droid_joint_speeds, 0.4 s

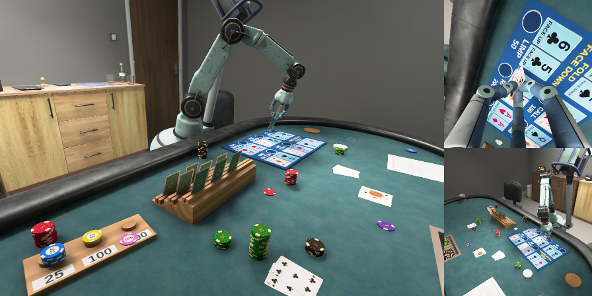R joints -40 11 101 3 70 43, 292 285 881, -28 1 -96, 96 -7 -28, 1, tips 0 -9 146, 7 4 146, -6 4 146. Torso joints 94. Base. Camera 774 -858 1148, -55 76 -35, 80 60 5

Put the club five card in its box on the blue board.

[-0.10, 0.22, -0.13, 0.05, -0.08, 0.10, 1.00, 0.000, 0.000, 0.000, 0.000, 0.000, 0.000, 0.000, 0.000, 0.000, 0.000, 0.000, 0.000, 0.000]
